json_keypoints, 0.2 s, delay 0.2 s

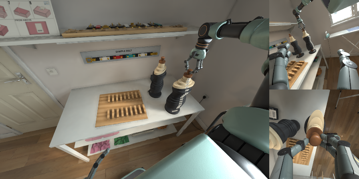R 453 -624 455, 1 0 -100, -100 -1 -1, 28, tips 0 -22 145, 12 24 147, -12 22 147. L 195 17 309, 15 -99 5, -90 -16 -40, 126, tips 0 75 145, 12 -74 147, -12 -74 147. Base. Head -26 43. Camera 125 -37 783, 66 -32 -68, -44 -90 0
{"right": {"points": [452.6, -624.1, 574.7, 477.3, -624.1, 454.8, 429.2, -624.7, 454.6], "thumb": [0.0, -22.5, 144.9], "index": [11.5, 23.8, 146.9], "middle": [-11.5, 21.7, 146.6]}, "left": {"points": [177.4, 135.7, 302.3, 129.1, 5.8, 279.7, 261.1, 28.7, 337.9], "thumb": [0.0, 75.1, 145.4], "index": [11.5, -74.1, 146.5], "middle": [-11.5, -74.1, 146.5]}, "base": [0.0, 0.0, 0.000], "head": [-0.451, 0.752]}

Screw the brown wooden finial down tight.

{"right": {"points": [452.7, -624.1, 574.1, 475.3, -605.2, 454.1, 430.5, -644.1, 454.2], "thumb": [0.0, -27.0, 145.0], "index": [11.5, 28.2, 146.9], "middle": [-11.5, 28.7, 146.6]}, "left": {"points": [178.0, 135.0, 302.2, 129.7, 5.1, 279.6, 261.8, 28.0, 337.7]}}
